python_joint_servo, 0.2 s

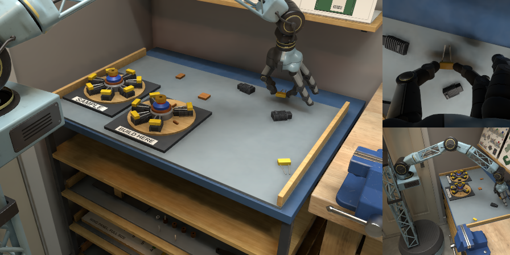R joints 19 67 -27 62 41 51 33, 848 -455 63, 19 2 -98, 6 -100 -1, 30, tips 0 -27 176, 30 109 169, 0 26 178, -30 104 173. Torso joints 658. Camera -413 -760 718, 75 39 -54, 46 -89 0
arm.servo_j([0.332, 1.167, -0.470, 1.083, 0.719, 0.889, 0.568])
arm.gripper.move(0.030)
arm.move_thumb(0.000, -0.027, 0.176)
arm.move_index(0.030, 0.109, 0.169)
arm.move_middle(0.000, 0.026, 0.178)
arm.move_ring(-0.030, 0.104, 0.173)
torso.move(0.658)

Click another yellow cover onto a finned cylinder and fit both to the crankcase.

arm.servo_j([0.299, 1.112, -0.519, 1.156, 0.727, 0.883, 0.704])
arm.gripper.move(0.015)
arm.move_thumb(0.000, -0.020, 0.174)
arm.move_index(0.030, 0.101, 0.174)
arm.move_middle(0.000, 0.016, 0.175)
arm.move_ring(-0.030, 0.108, 0.170)
